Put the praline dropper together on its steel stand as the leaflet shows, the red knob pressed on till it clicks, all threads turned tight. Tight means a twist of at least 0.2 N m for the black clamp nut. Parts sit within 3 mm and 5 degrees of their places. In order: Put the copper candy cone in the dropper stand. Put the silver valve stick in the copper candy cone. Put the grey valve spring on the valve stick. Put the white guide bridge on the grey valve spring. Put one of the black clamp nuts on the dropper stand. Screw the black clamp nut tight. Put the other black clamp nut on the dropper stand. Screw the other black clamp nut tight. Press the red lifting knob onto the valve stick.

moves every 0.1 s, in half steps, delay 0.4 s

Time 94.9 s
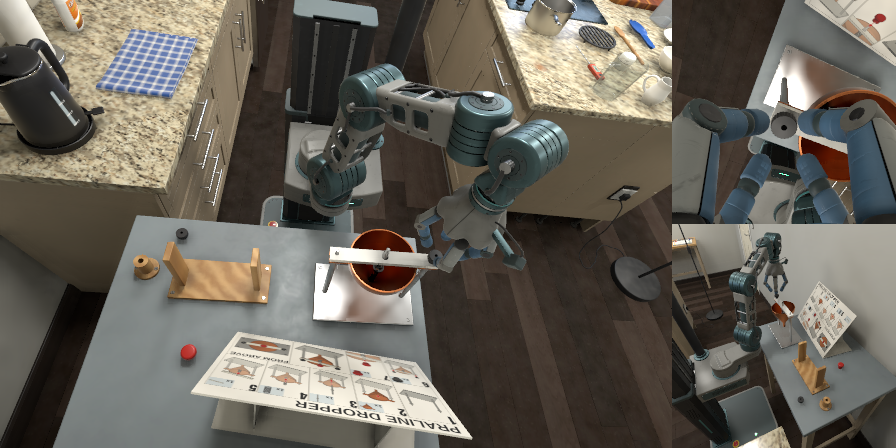C558 R569641326500600500408500539042t500469657i530500658m500531658r470500657e530604379

R398508559476472486500
R393512559475470489500
R391518556478470494500
R391524552478472499500
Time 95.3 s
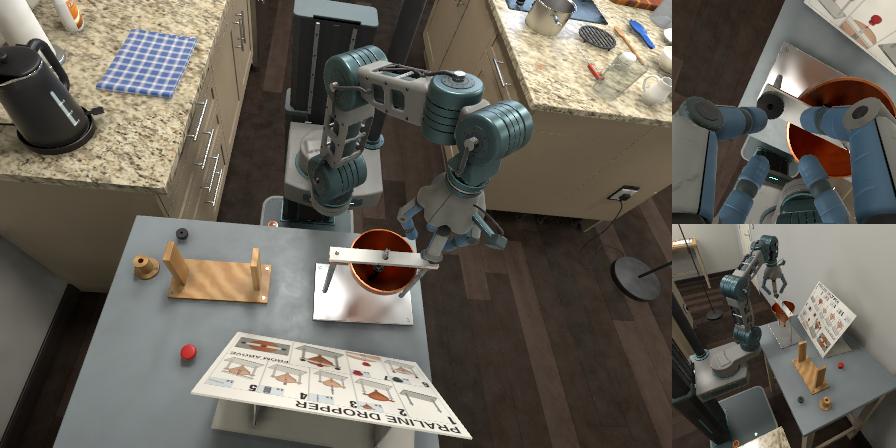C558 R558642333507599490404510527047t500467657i533500658m500533658r467500658e512604397

R393530546480474502500
R392534542481474507500
R393538534481474511500
R393542530482474517500
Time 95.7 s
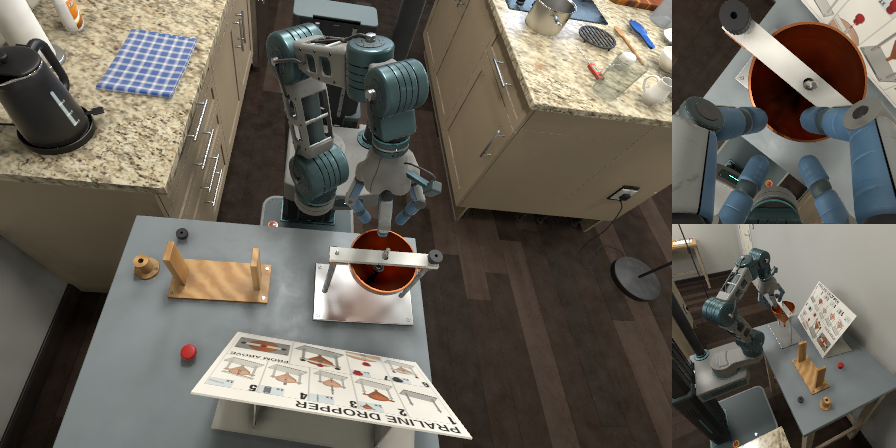C558 R535645344518595475402520503047t500467657i533500658m500533658r467500658e484614418

R394546524485476522500
R395550522487478526500
R394550520488478530500e500504581
R394550520490480534500e525494587
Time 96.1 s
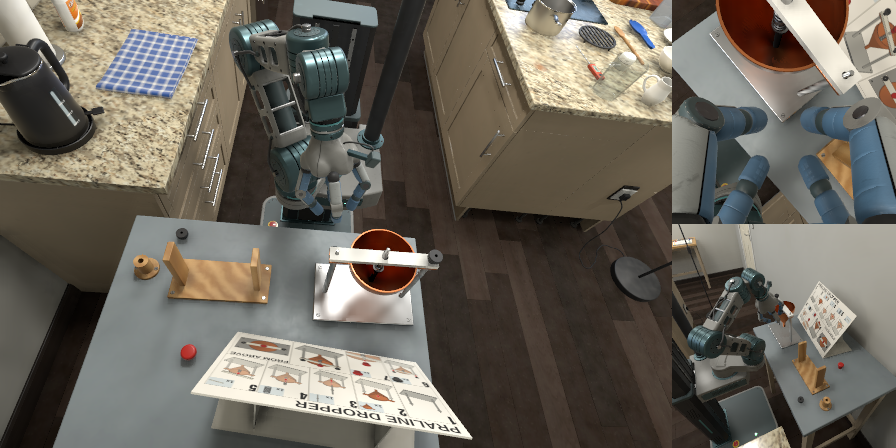C558 R512653352520591464403513481047t500467657i533500658m500533658r467500658e467624435

R394552520493480536500e548492574
R395550519496480537500e552488558
R410542515499484531500e548468546
R427532514500486523500e542456529
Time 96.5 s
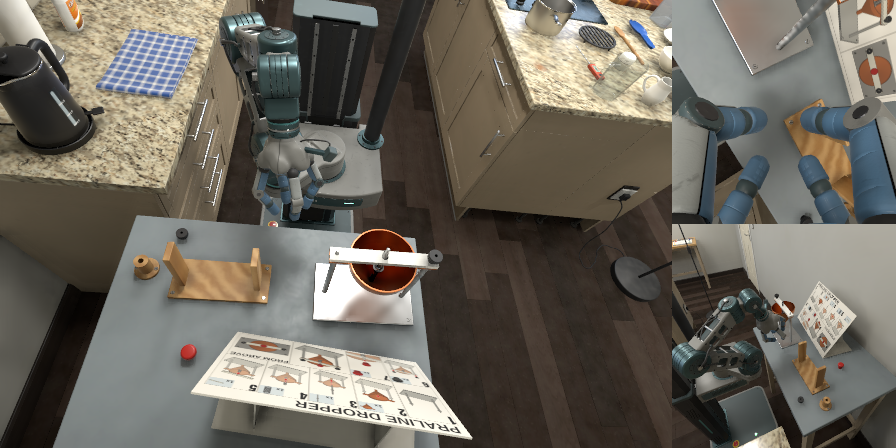C558 R489664357508590457407491464047t500467657i533500658m500533658r467500658e465626452

R435530512499488519500e539458515
R426534513500486521500e537452504
R411544517503482526500e535446489
R403548519506480527500e526448473
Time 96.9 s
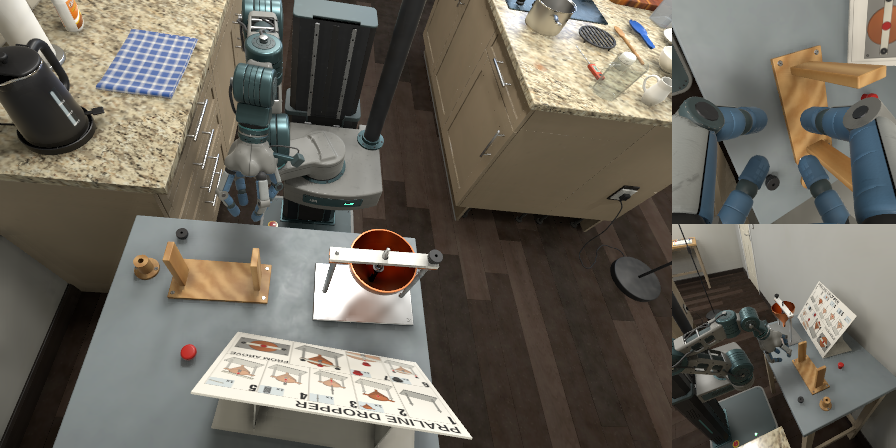C558 R469673361493589455418469452047t500467657i533500658m500533658r467500658e475620462

R403546517506480527500e511456463
R418538515506484522500e499470466
R440526512506490518500e492482474
R465516504503494512500
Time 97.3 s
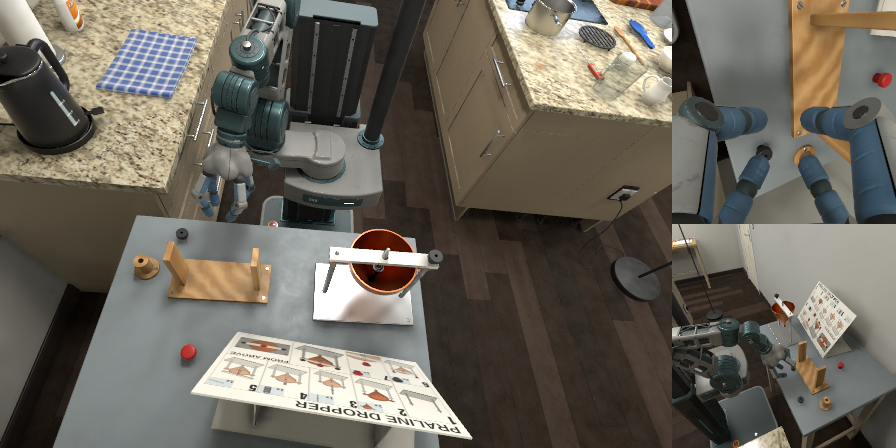C558 R451682364483588455430458442047t500467657i533500658m500533658r467500658e482609460

R486504499
R497500499
hold
hold
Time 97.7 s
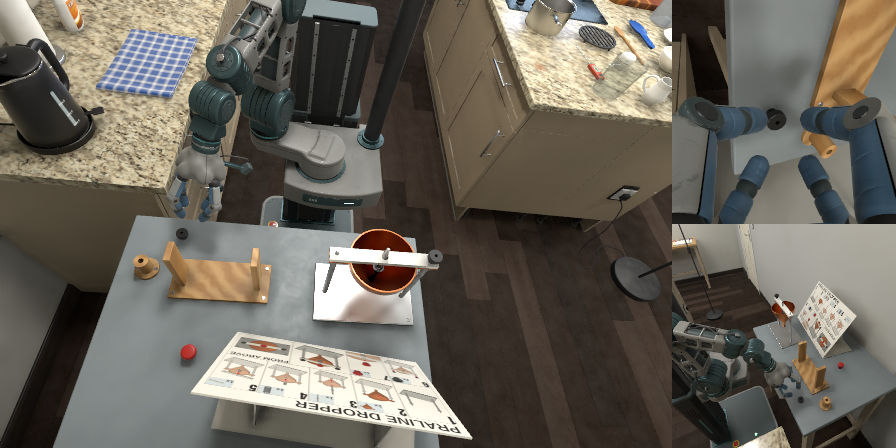C558 R436689367475587457444451433047t500467657i533500658m500533658r467500658e481604454

hold
R496504493509500495500
R489510485519502489500
R482518478531502482500
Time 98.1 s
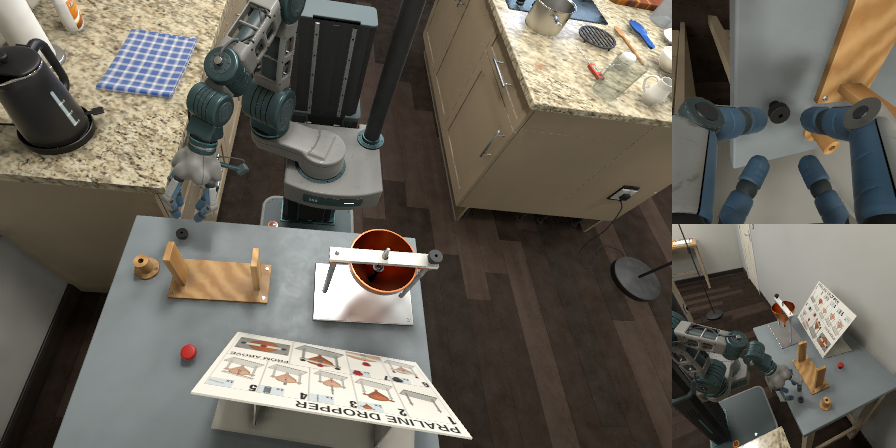C558 R435690367474587457445450433047t500467657i533500658m500533658r467500658e482604454

R478522474538502478500
R476524470542502476500
R477528469539500475500
R483540478530500480500
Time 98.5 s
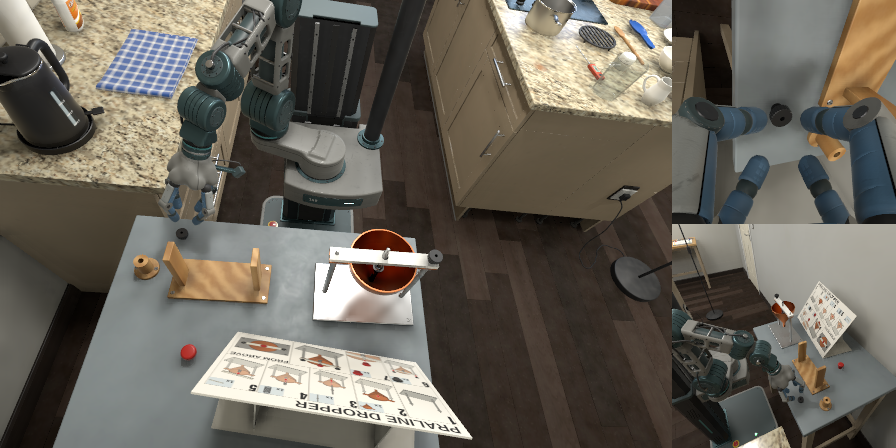C558 R433692364481593469441464428047t500467657i533500658m500533658r467500658e477603443

R488548486521502488500
R496548493
R499542498
R501524502
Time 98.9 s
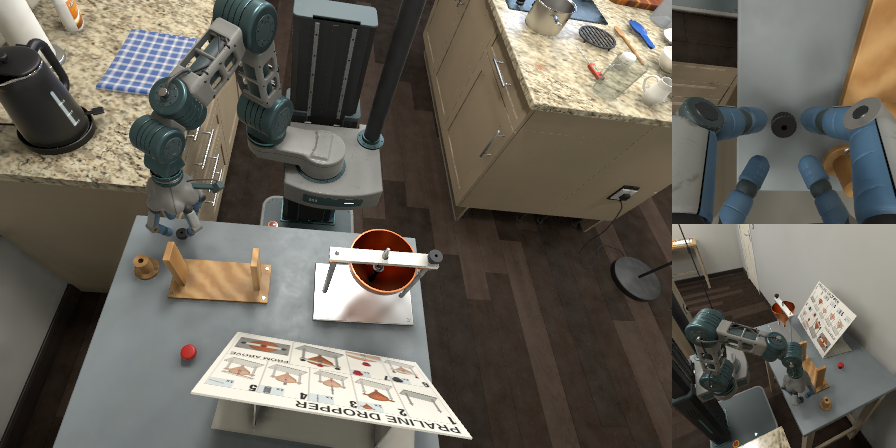C558 R429698359498600496437495422047t500467657i533500658m500533658r467500658e465605419

hold
R500500500500500500500
hold
Rt500505500i494500500m500495500r505500500
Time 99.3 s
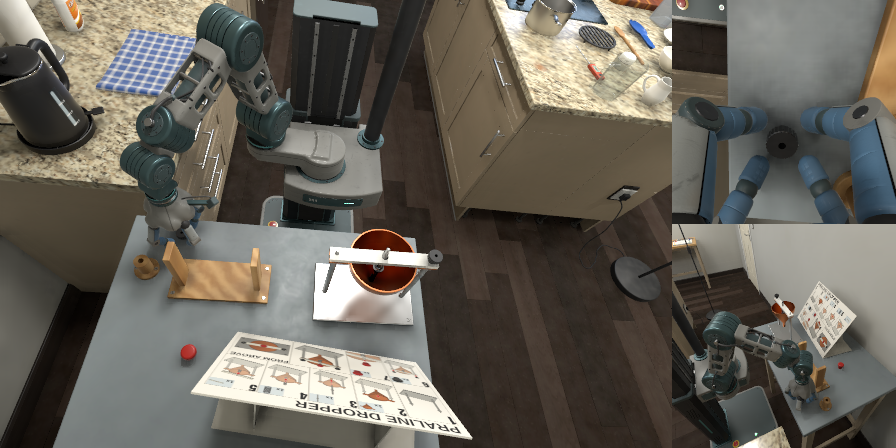C558 R428707359500600500437500423047t500467657i533500658m500533658r467500658e462607413

hold
Rt500505500i494500500m500495500r505500500
Rt500505500i494500500m500495500r505500500
Rt500505500i494500500m500495500r505500500
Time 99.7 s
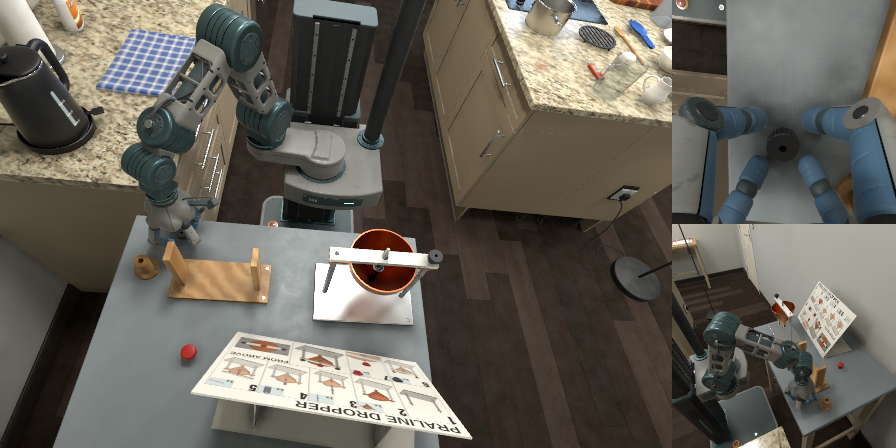C558 R428707359500600500437500423045t500468657i532500658m500532658r468500658e462607412

Rt500505500i494500500m500495500r505500500
Rt500505500i494500500m500495500r505500500
Rt500505500i494500500m500495500r505500500
Rt500505500i494500500m500495500r505500500
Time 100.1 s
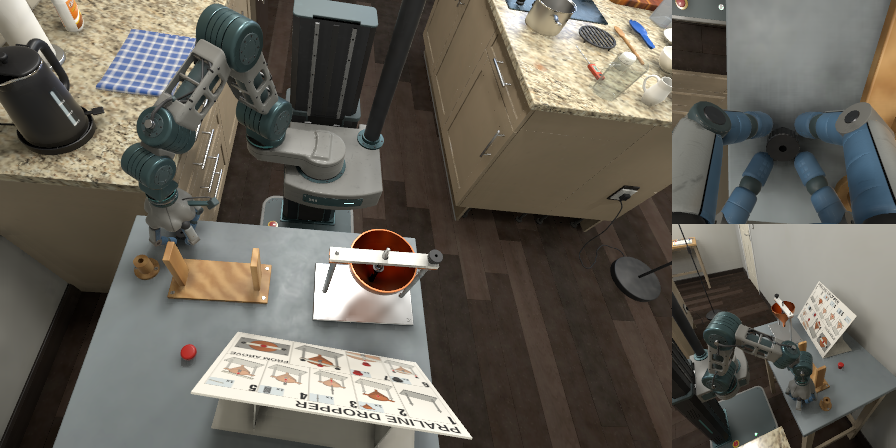C558 R428707359500600500437500423032t500475657i524500658m500526658r474500658e462607413

Rt500501500i498500499m500498499r502500499
Rt500505497i491500495m500492496r508500496
Rt500509495i484500491m500485492r515500492
R500496500t500512493i480500489m500481490r519500490
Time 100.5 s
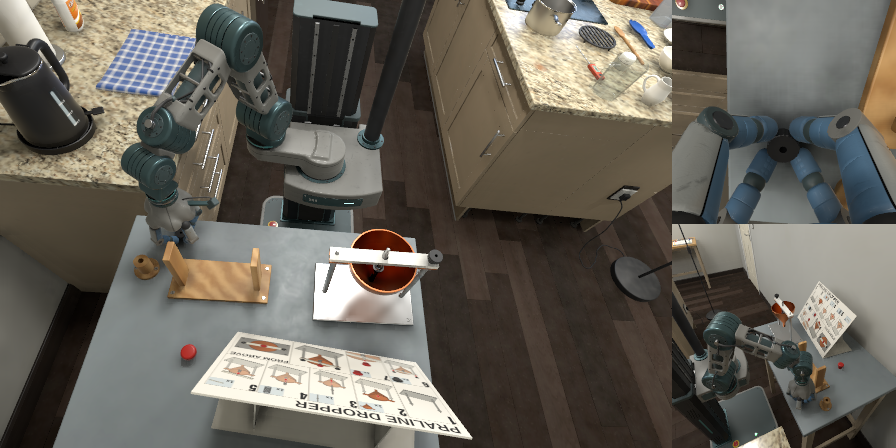C558 R428707359500600500437500423023t500479658i520500659m500521658r478500658e462607413

R502476499500498500500i481500490m500482491
R504456500500490500500t500511495
R521442504500466500500t500510495
R536436507500442500500
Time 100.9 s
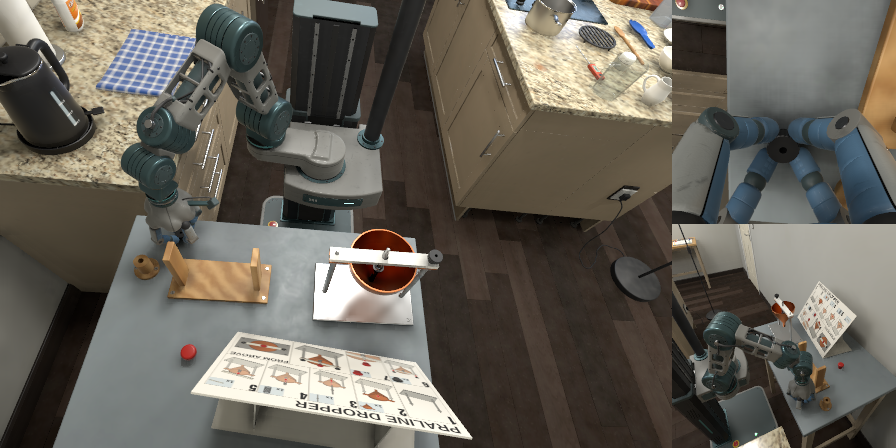C558 R428707359500600500437500423020t500481657i518500657m500520657r479500657e462607413

R547434510500428500500
R551434508502420499500
R552436507502418499500
R553438504502416499500
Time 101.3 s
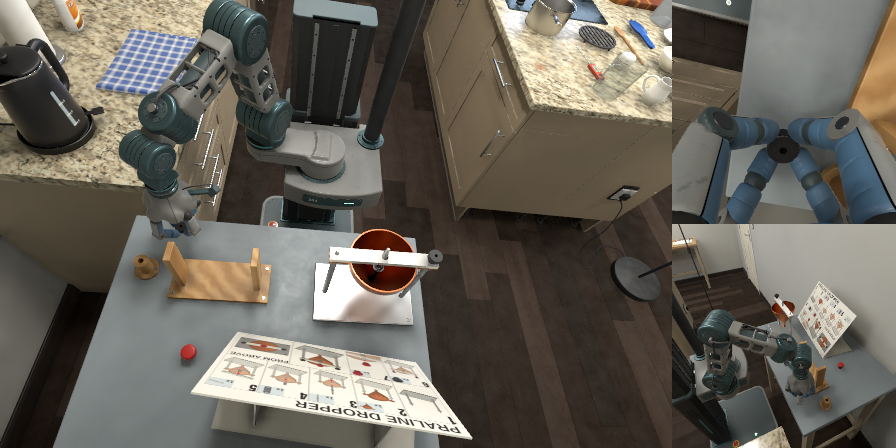C558 R432695359500600500457499410020t500481656i518500657m500520657r479500657e466605418

R556440497502416499500
R559444491502418499500
R563450484500418500500
R563454482500418500500
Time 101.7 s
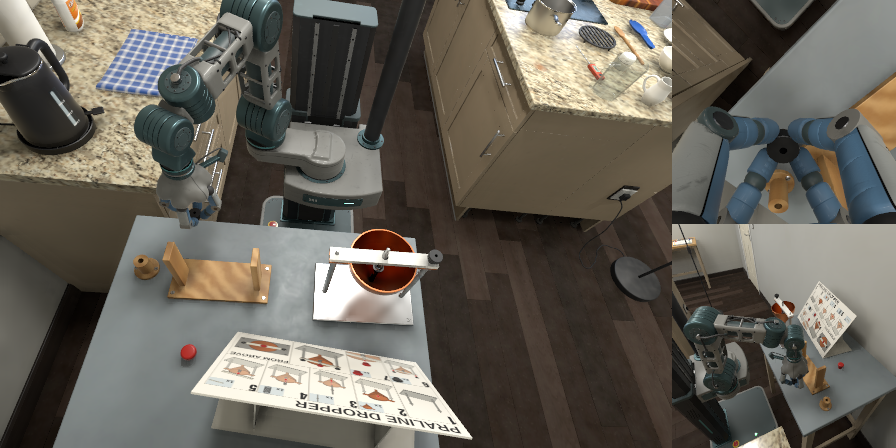C558 R443681361500600500516500401020t500481656i518500657m500520657r479500657e472603426

R565456476502418499500
R566460471502418499500
R568462470502418499500
R569464467500418500500
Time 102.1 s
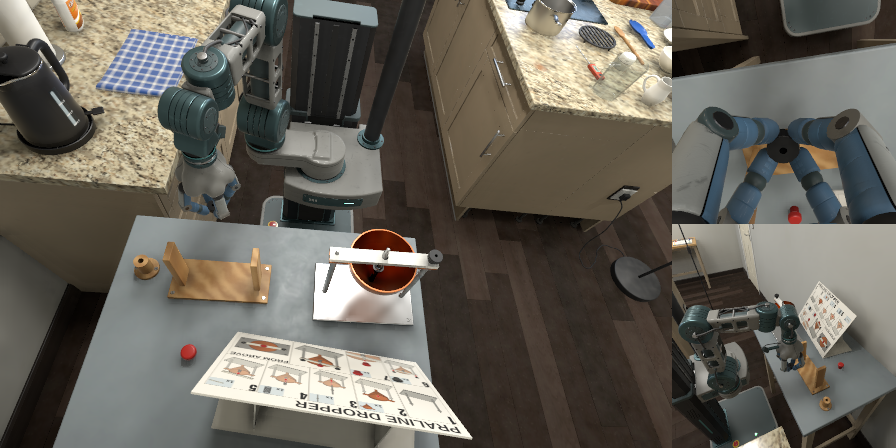C558 R457670359499600499570500428020t500481656i518500657m500520657r479500657e474603429

R571466463500418500500
R572468461500418500500
R572470461500418500500
R572472461500418500500
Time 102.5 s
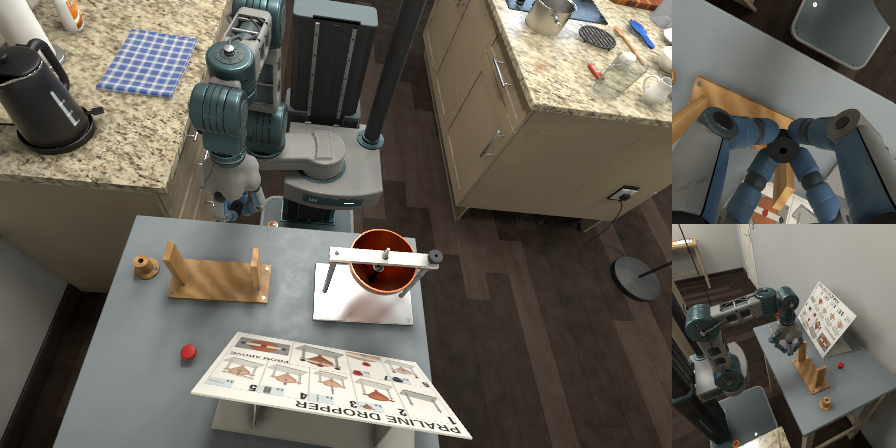C558 R471661352500600500598500482020t500481656i518500657m500520657r479500657e474603424

R574472460502418499500
R574470460502418499500
R574470460500418500500
R572468461499418498500
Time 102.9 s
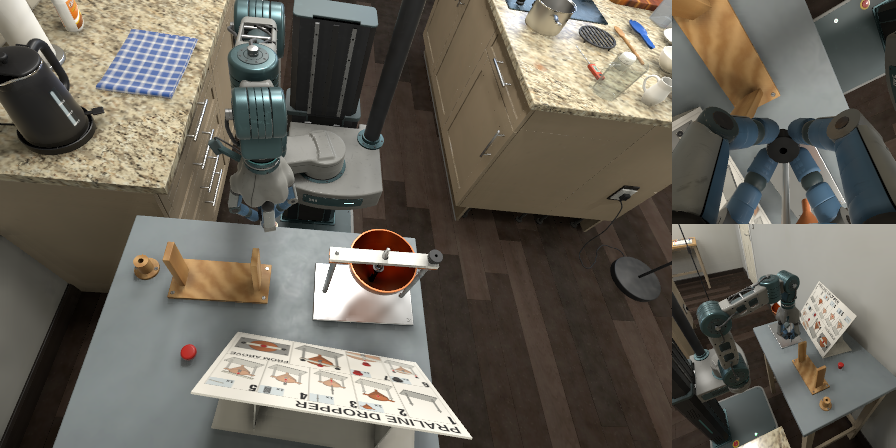C558 R487654344500600500591501542020t500481656i518500657m500520657r479500657e476603414

R572468461499418498500e529510435
R571470459500418500500
R565472465500424500500
R562478467500432500500
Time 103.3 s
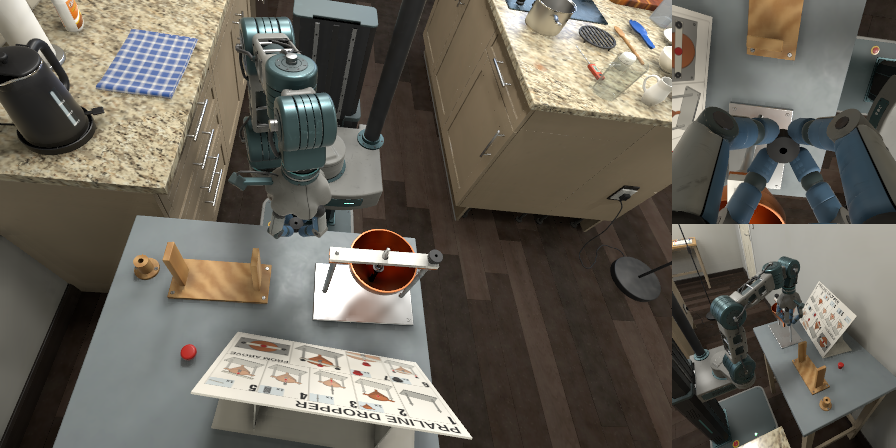C558 R503647336500600500549500587020t500481656i518500657m500520657r479500657e482604401

R543498478500454500500
R521516488499474498500
R507514496
hold
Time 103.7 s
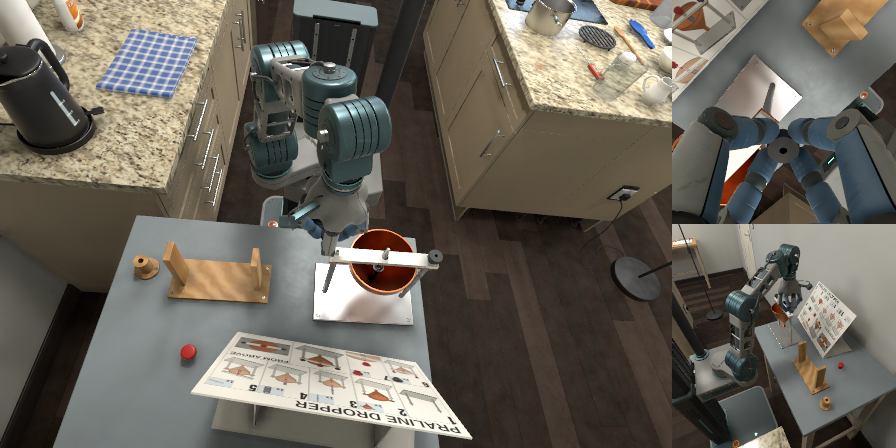C558 R517641328500600500495500600020t500481656i518500657m500520657r479500657e490606387

R500502500
hold
R497502499
R497512499
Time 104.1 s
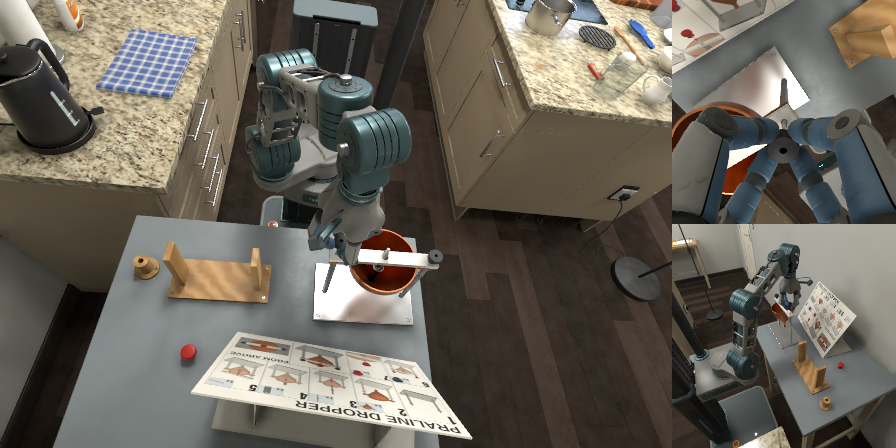C558 R520643326500600500483500599020t500481656i518500657m500520657r479500657e491606386

R497524499
R497524499
R500518500
R500510500t500509496m500482491
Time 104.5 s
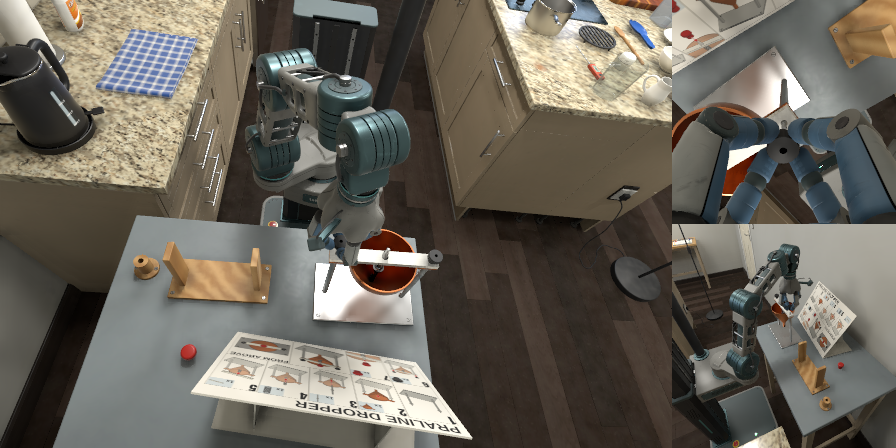C558 R520645326500600500483500599020t500481656i518500657m500520657r479500657e490606387

hold
hold
hold
R501506497
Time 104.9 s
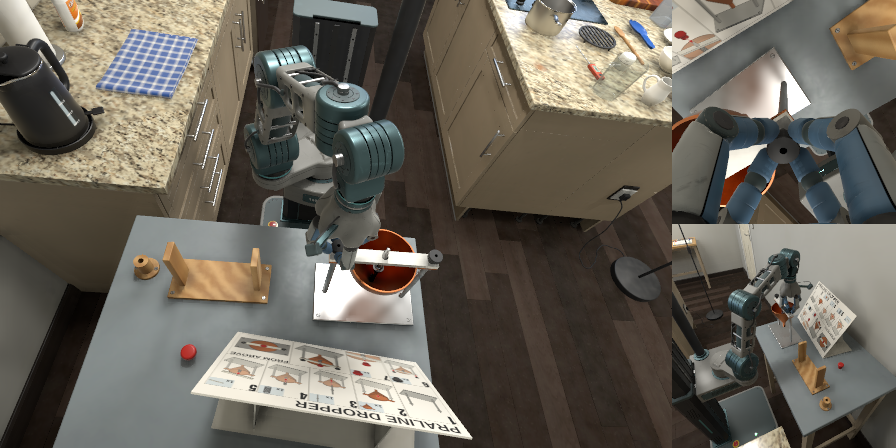C558 R519648326501600500483500599020t500481656i518500657m500520657r480500657e490606388

hold
R503506498
R503506501
hold
R501506502
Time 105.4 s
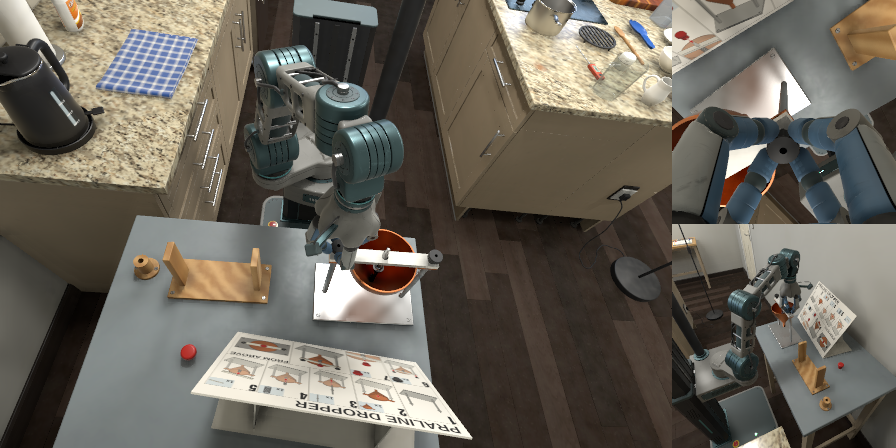C558 R519648326501600500483500599020t500481656i518500657m500520657r480500657e490606388

R499506503
R498506501
R497506499
R498504497
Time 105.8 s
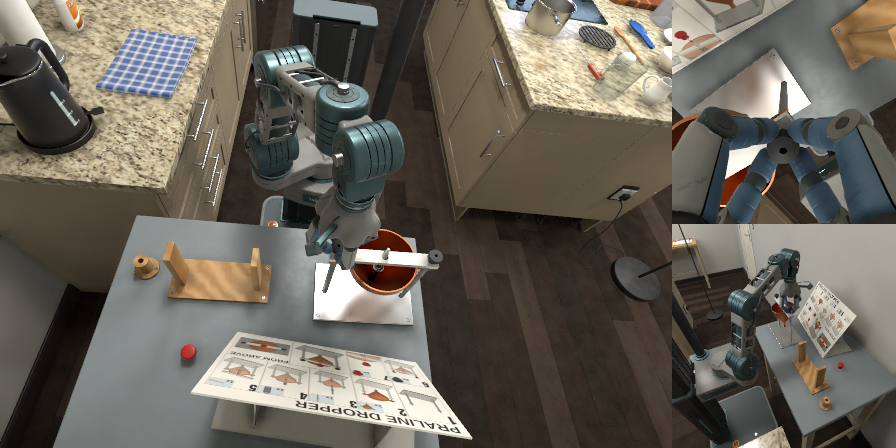C558 R520648326501600500484500599020t500481656i518500657m500520657r480500657e490606388

R498500497t500508497i483500491m500484492r516500492
R500500496t500509496i481500490m500482491r518500491
hold
hold
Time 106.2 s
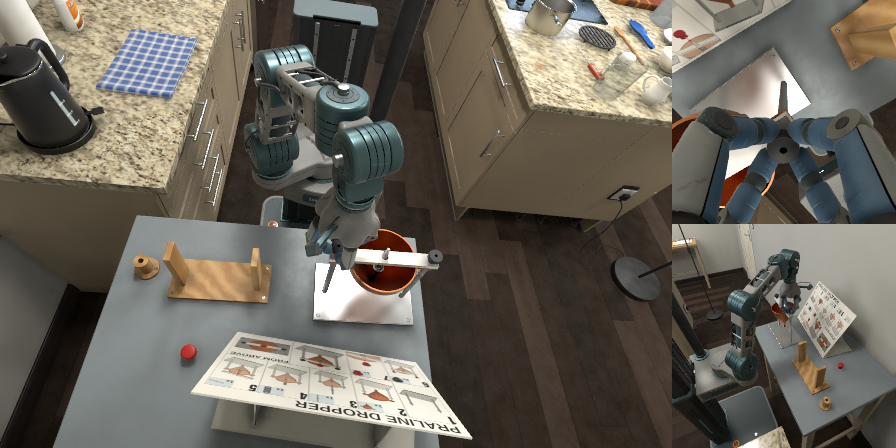C558 R519649326500600500483500599020t500481656i518500657m500520657r479500657e490606388

R500500500
hold
hold
R499504498t500506498i486499493m500488494r512499495
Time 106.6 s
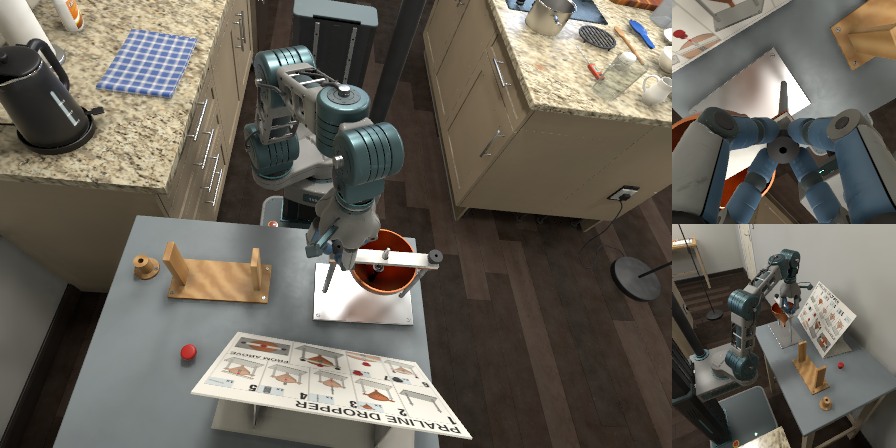C558 R520649326500600500483500599020t500481657i518500657m500520657r479500657e490606388

R497506499
R498508501t500507497m500487493r513499493
R497508499500508500500t500508496i484499491m500485492r516499492
R497504499500550500500t500509495i482499490m500483491r518499491
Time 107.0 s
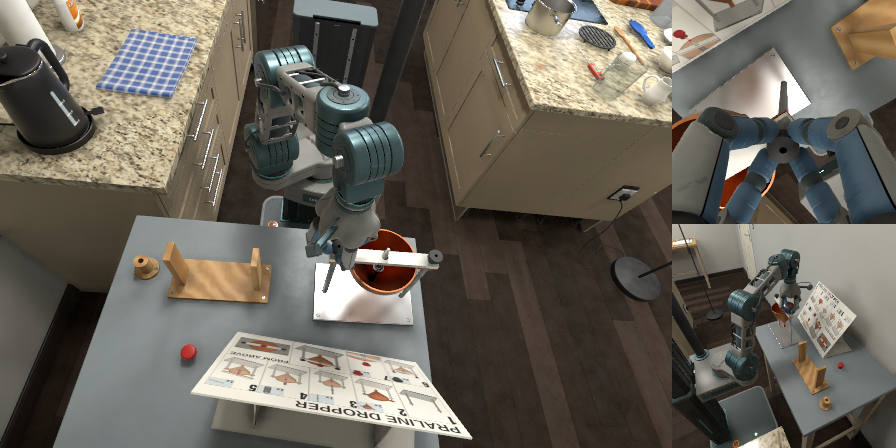C558 R520649326500600500483500599020t500481657i518500657m500520657r479500657e490606388

R497502499500594500500t500510496i482499490m500482491r519499491
R497502499500616500500r519499491
R497502499501622502500t500509496i482499491r519499491
R497502499501624502500e499504498
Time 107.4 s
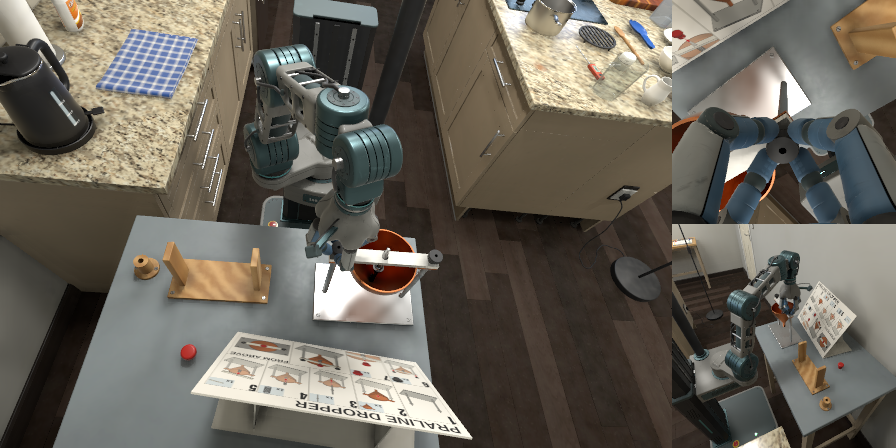C558 R520650326500600500490500599020t500481657i518500657m500520657r479500657e489606389

R497502499500624500500
R497502499500622500500
R497502499502622499500
R497502499502622499500
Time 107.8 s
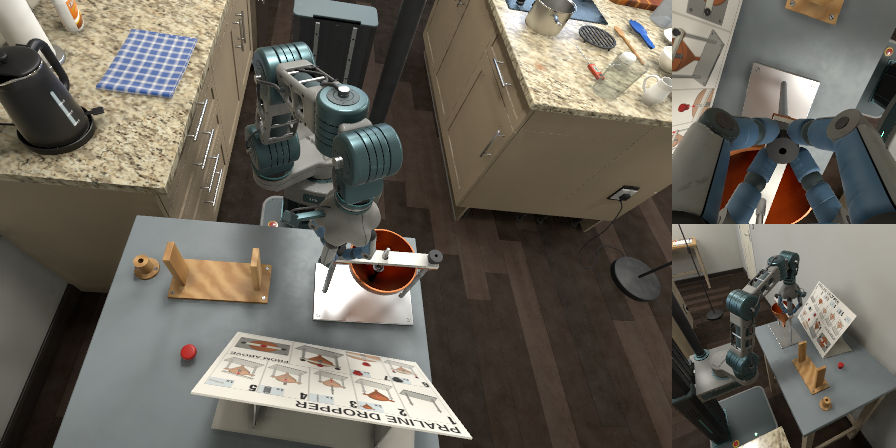C558 R520650327500600500567500574020t500481657i518500657m500520657r479500657e489606389

R497502499500622500500
R499502498500624500500
R497502499500624500500e499504498
R497502499502622499500
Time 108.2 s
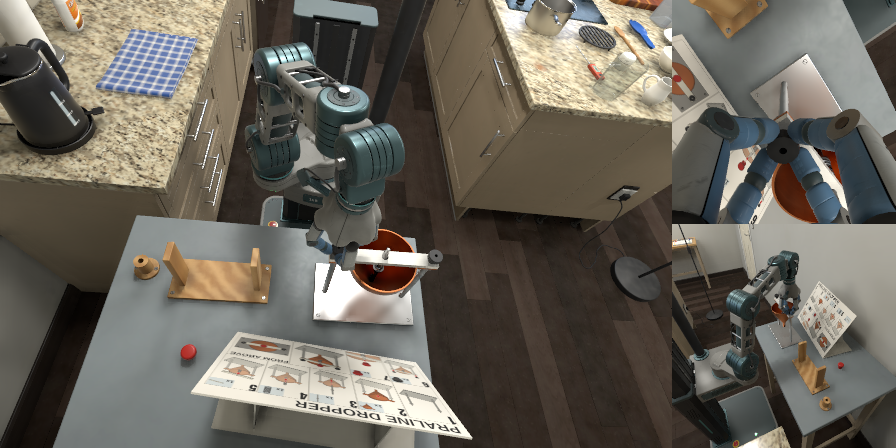C558 R520650327500600500600500494020t500481657i518500657m500520657r479500657e489605389

R497502499502622499500
R497502499500622500500
R497502499500622500500
R497502499500622500500
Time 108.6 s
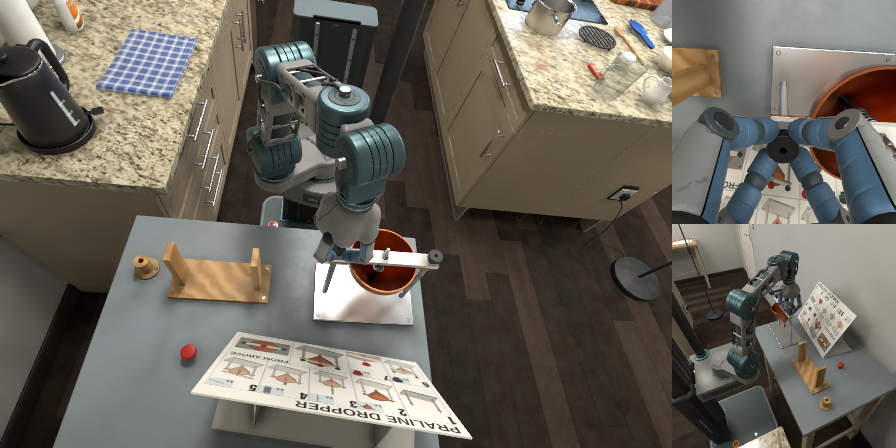C558 R520650327500600499557500418020t500481657i518500657m500520657r480500657e490606389

R497502499502622499500
R497502499500622500500
R497502499500624500500e497504495
R497502499500624500500
